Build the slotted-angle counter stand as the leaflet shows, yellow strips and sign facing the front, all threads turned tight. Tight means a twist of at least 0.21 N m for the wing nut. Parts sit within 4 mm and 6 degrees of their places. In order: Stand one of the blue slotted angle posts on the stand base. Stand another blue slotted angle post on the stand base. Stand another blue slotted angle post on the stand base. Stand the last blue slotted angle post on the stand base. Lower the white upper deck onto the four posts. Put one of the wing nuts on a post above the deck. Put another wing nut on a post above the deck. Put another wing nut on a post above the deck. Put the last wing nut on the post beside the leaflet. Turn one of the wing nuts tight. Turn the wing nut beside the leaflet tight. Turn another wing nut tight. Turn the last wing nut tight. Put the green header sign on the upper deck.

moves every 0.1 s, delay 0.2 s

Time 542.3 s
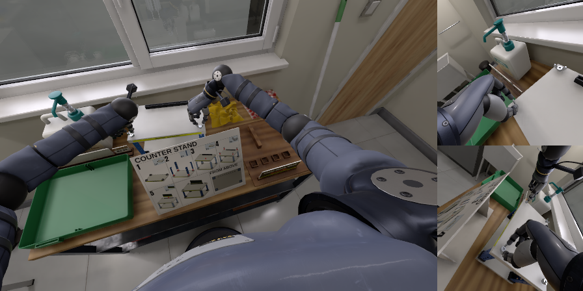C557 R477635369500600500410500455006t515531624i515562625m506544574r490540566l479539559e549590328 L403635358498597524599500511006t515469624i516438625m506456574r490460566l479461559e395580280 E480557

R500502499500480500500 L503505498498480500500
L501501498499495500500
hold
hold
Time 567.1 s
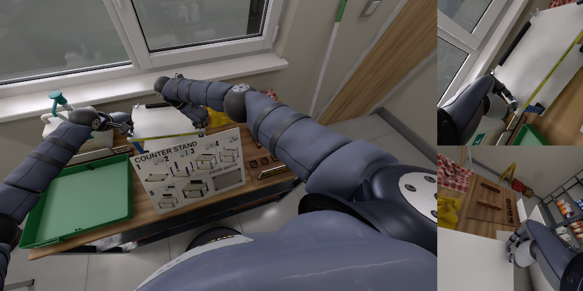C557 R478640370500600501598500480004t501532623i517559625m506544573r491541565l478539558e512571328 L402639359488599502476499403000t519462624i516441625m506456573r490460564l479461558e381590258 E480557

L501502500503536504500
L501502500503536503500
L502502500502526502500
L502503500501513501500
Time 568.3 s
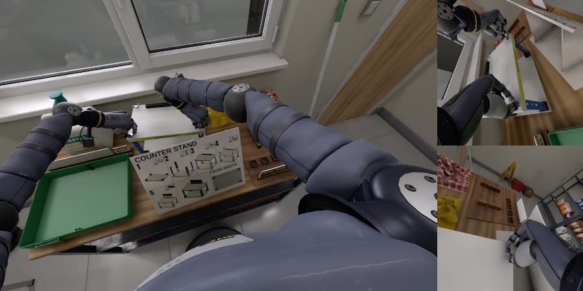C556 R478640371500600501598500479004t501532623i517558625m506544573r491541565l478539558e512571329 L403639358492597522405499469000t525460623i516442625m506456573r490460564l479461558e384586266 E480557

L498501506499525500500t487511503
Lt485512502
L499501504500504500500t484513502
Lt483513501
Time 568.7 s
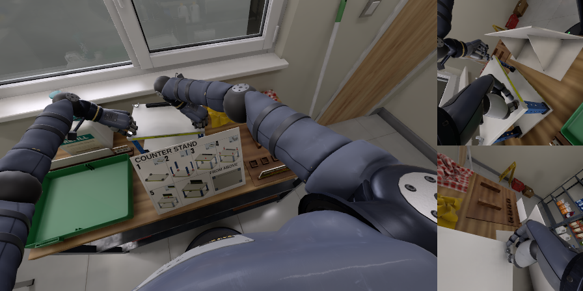C556 R477640371500600501598500480005t501531623i517557625m506544573r491541565l478539558e512571329 L403639359501597522400500505000t523460623i516440625m506456574r490460566l479461559e392581278 E480557

Lt484514501
R500501502500500500500 L500501502500500500500t484514501
Lt485514501
Lt486513501
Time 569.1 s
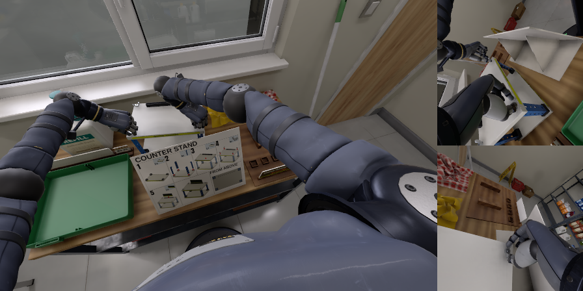C556 R477640371500600501598500480005t502530623i517557625m506544573r491541565l478539558e512571329 L404639358502597522400500505001t516464623i516440625m506456574r490460566l479461559e392581277 E480557

Lt488513501
Lt488513502
Lt488514502
L498501506500504501500
L497501508500508501500t489514501
L497501510500510501500
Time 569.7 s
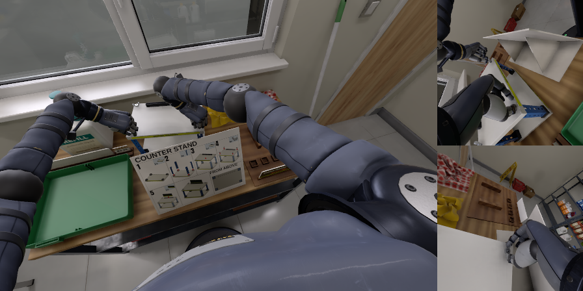C556 R477640371500600501598501480005t502530623i517557625m506544573r491541565l478539558e512571329 L404639358502598522400501506002t514465624i516440625m506456574r490460566l479461559e392582277 E480557

L497502511500511501500t488515501
L499501509500509501500
L501501505500505500500t488515501
Lt490513500
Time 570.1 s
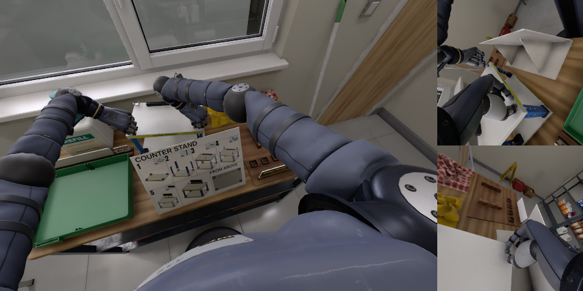C556 R477640371499600501598501481006t503529624i517556624m506544573r491541565l478539558e512571329 L403639360505598521402500521004t514467625i516440625m506456574r490460566l479461559e404573290 E480557

hold
hold
R500501502500500500500
Lt491511501
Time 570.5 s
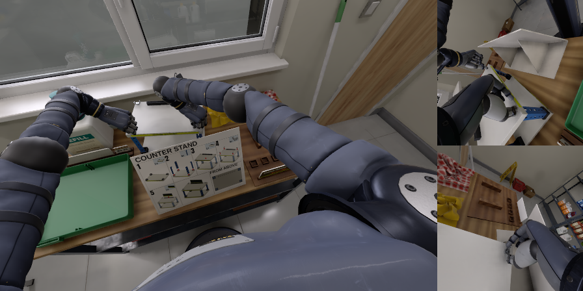C556 R477640371499600501598501481006t503528624i517555624m506544573r491541565l478539558e512571329 L403639360505598521403501523005t513469625i516440625m506456574r490460566l479461559e406572291 E480557

hold
Lt492510501
R500501502500500500500
Lt492509500
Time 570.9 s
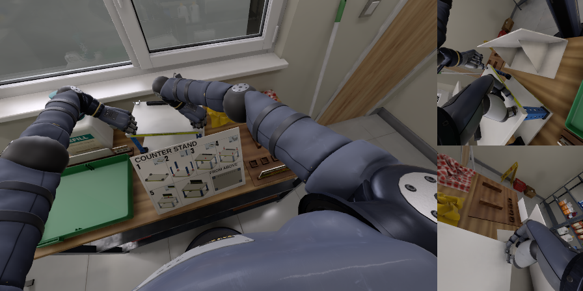C556 R476640371499600502598501481006t503529624i517556624m506544573r491541565l478539558e512571329 L403639360505598521403500523006t514469625i516440625m506456574r490460566l479461559e406572291 E480557

hold
hold
R503501502499499499500 L500500503500497500500t492511500i500497500
R505502502498495498500t511504501i499503501m500500501l501500501 L501497502501494501500i499497500
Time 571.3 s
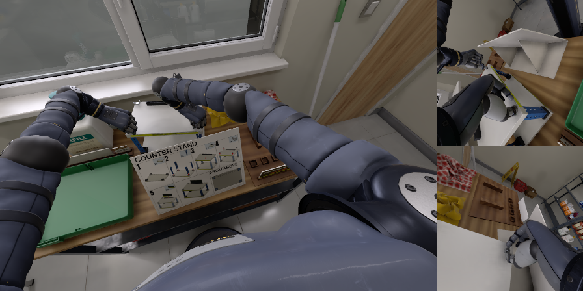C556 R476640370499600502598502482005t504530624i516557625m506544573r491541565l478539558e512571329 L403639360505598521403500523005t514468625i516440625m506456574r490460566l479461559e406572291 E480557

R504502502498489498500t511503501i499505501r500500501 L500493500501490501500
R503501501499482499500t511503500i499506501m500500502 L500486499502486500500t492510501
R503501500500475499500t511503500i499506501 L501478499502486500500
R502500501500472499500t511504499i499505500 L502474498501489500500t498507501
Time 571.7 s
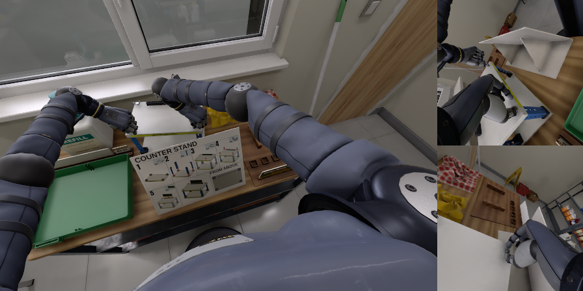C557 R476640370500600501600500491006t505529625i516557625m506544573r491541565l479539559e514571329 L404638359502598521401499515008t513470624i515438625m506456574r490460566l479461559e397578282 E480557

R501494501499474499500t510505499 L502472499500493500500t505495500
R500487500499477500500t509506499i500501500e518484510 L501474500t507491499
R500474501500483500500t507507498 L500479501t507491499
R500463501500490500500t506506499 L501487500
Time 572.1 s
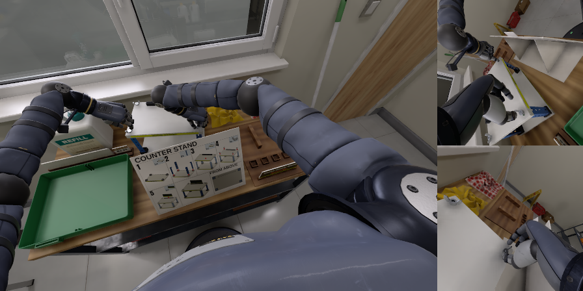C557 R476639369501600500596499529010t513528625i515563625m506544575r491541566l479539559e522569333 L404628359498597523400499498016t508478625i515438625m506456574r490460566l479461559e387579274 E480557

R500460499499495500500t499501500i500499500 L500494499
R500462499t496498501
R500471499t495497501e501480503 L500500500
R500481500e501483501
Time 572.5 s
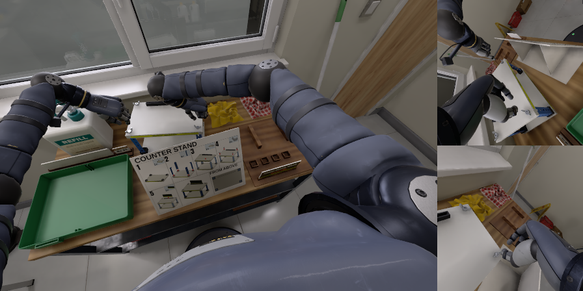C557 R476625369501600500589499545004t520534624i516563625m506544575r491541566l479539559e527560336 L403622358498597523400499498007t515469624i515438625m506456574r490460566l479461559e386577273 E480557

R500491500e499491501
L500500500e498500499
hold
hold
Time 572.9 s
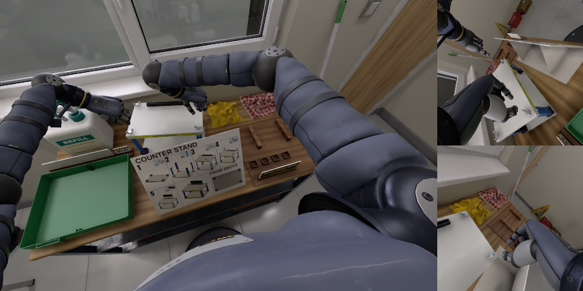C557 R476616369501600500589499545006t515532624i516562625m506544575r491541566l479539559e528553337 L404622359498597523400499498007t515469624i515438625m506456574r490460566l479461559e386577273 E480557

hold
hold
R501500499
R501499498 L501499499
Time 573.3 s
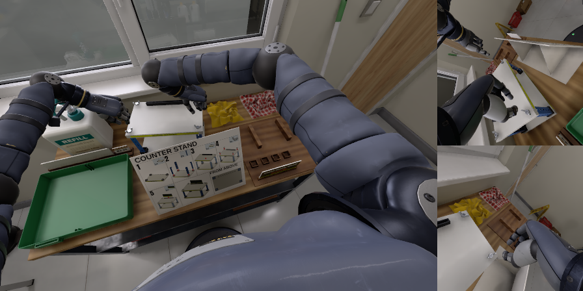C557 R476616369501600500589499545006t515531625i516562625m506544575r491541566l479539559e528553337 L403622358498597523400499498007t515469624i515438625m506456574r490460566l479461559e385576273 E480557

hold
hold
hold
B500500499
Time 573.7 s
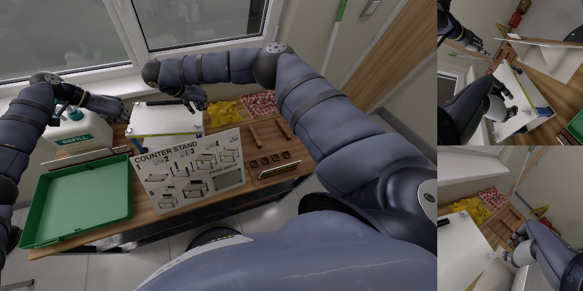C557 R476616369501600500589499545006t515531625i516562625m506544575r491541566l479539559e529552337 L404621358498597523400499498007t515469624i515438625m506456574r490460566l479461559e385577273 E480557

B500500495
B500500488
R501500500 B500500481
B500500474
R502500501 L502500501 B500500468
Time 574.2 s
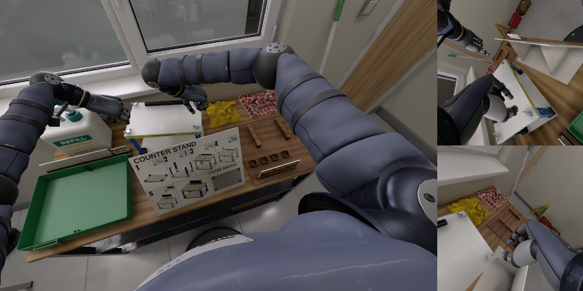C557 R476616369501600500589499545006t515531625i516562625m506544575r491541566l479539559e529552337 L404622358498597523400499498007t515469624i515438625m506456574r490460566l479461559e386577273 E480557

B500500462
R501500500 B500500456
B500500450
R502500500 L501499500 B500500445
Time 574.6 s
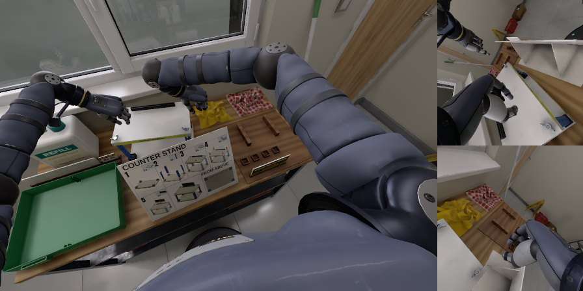C557 R477616369501600500589499545006t515531625i516562625m506544575r491541566l479539559e529552337 L404622358498597523400499498007t515469624i515438625m506456574r490460566l479461559e386577273 E480557

R502500500 B500500440
L502500501 B500500436
B500500431
B500500427
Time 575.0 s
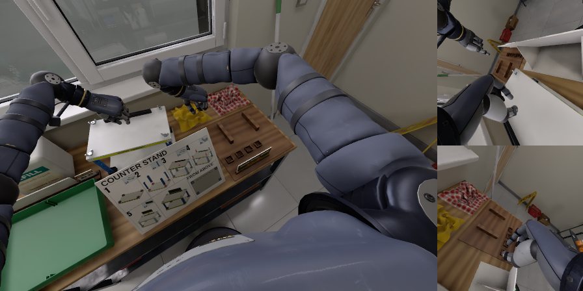C557 R477616369501600500589499545006t515531625i516562625m506544575r491541566l479539559e532552336 L404622358498597523400499498007t515469624i515438625m506456574r490460566l479461559e387577276 E480557

B500500424
B500500421
B500500419
B500500417
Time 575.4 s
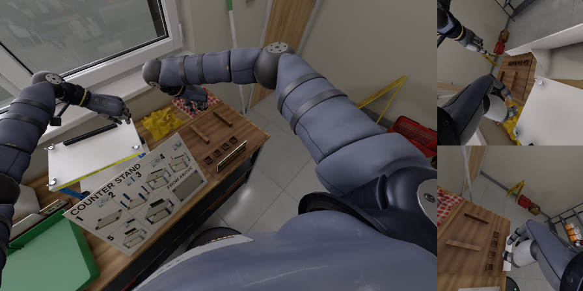C557 R477616369501600500589499545006t515531625i516562625m506544575r491541566l479539559e529552337 L404622359498597523400499498007t515469624i515438625m506456574r490460566l479461559e386577273 E480557

B500500415
B500500414
B500500414
B500500414
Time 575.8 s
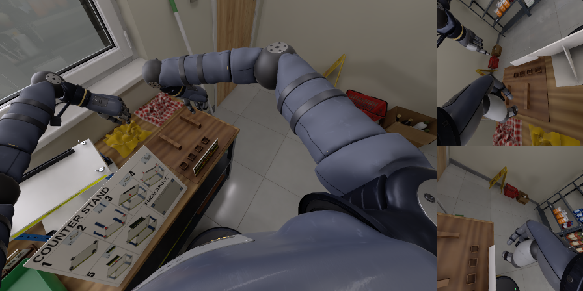C557 R477616369501600500589499545006t515531625i516562625m506544575r491541566l479539559e529552337 L404622359498597523400499498007t515469624i515438625m506456574r490460566l479461559e386577273 E480557

R501499499 L501499499 B500500414
B500500415
B500500417
R500500500 B500500420
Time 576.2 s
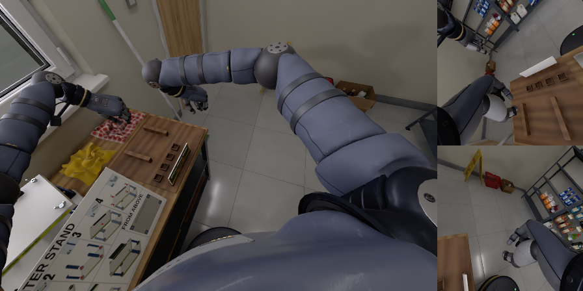C557 R477616369501600500589499545006t515531625i516562625m506544575r491541566l479539559e529552337 L404622359498597523400499498007t515469624i515438625m506456574r490460566l479461559e386576273 E480557

B500500423
B500500426
B500500429
B500500433
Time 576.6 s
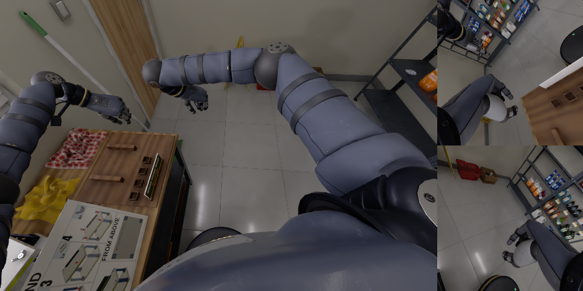C557 R477616369501600500589500545006t515531625i516562625m506544575r491541566l479539559e529552337 L404622359498597523400499498007t515469624i515438625m506456574r490460566l479461559e386577273 E480557

B500500438
L499500499 B500500443
B500500448
R499499499 B500500454
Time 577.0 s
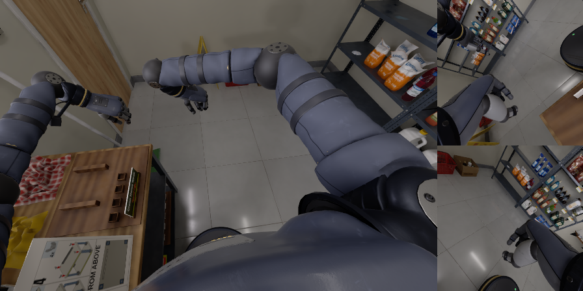C557 R477616369501600500589500545006t515531625i516562625m506544575r491541566l479539559e531552336 L404622358498597523400499498007t515469624i515438625m506456574r490460566l479461559e387577275 E480557

B500500460
R499500499 B500500466
L499499499 B500500472
B500500479
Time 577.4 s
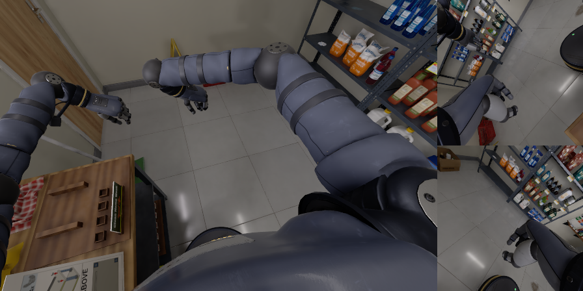C557 R477616369501600500589500545006t515531625i516562625m506544575r491541566l479539559e529552337 L404622358498597523400499498007t515469624i515438625m506456574r490460566l479461559e385577273 E480557

B500500485
R498499499 L498500499 B500500492
B496500497
B485500500
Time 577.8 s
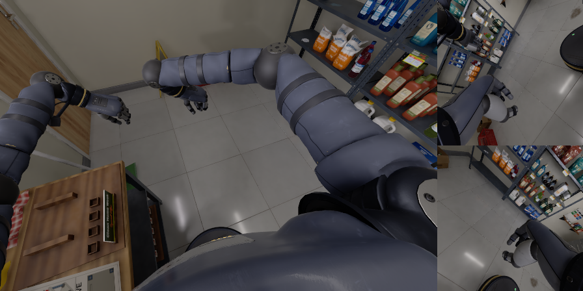C557 R477616369501600500589500545006t515531625i516562625m506544575r491541566l479539559e529553337 L404621358498597523400499498007t515469624i515438625m506456574r490460566l479461559e385577273 E480557

B469500501
R502497495501500500500 L503497495501500500500 B457500501
B453500500
B458500500
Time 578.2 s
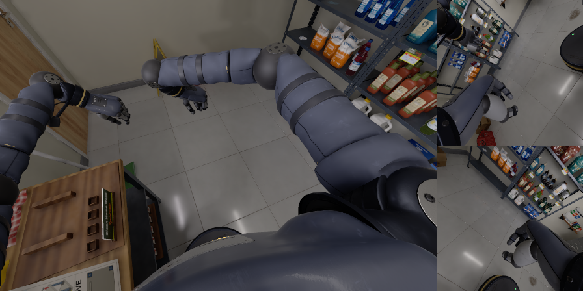C557 R477617367501600499589499545006t515531625i516562625m506544575r491541566l479539559e531552331 L404623357499598522400499498007t515469624i515438625m506456574r490460566l479461559e387577266 E480557

L502497495 B470500500
B487500502
R496509513 B498500510
B502500524
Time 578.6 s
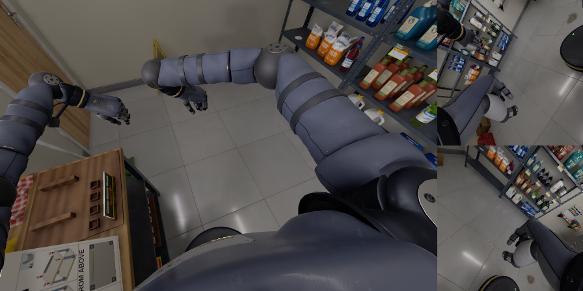C556 R476614370501600501589499545006t515531625i516562625m506544575r491541566l479539559e527553341 L403620359498597525400499498007t515469624i515438625m506456574r490460566l479461559e383577276 E480557

R497502503 L497503502 B501500541
B500500555
R499494488 L499494488 B500500564
L499496491501499500500 B500500569
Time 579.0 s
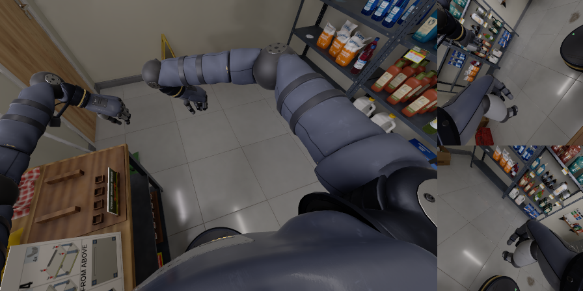C557 R476617368501600499589500545006t515531625i516562625m506544575r491541566l479539559e529553333 L404623357498598522400499498007t515469624i515438625m506456574r490460566l479461559e386577269 E480557

B499500570
B500500567
B500500560
L501501501 B500500549
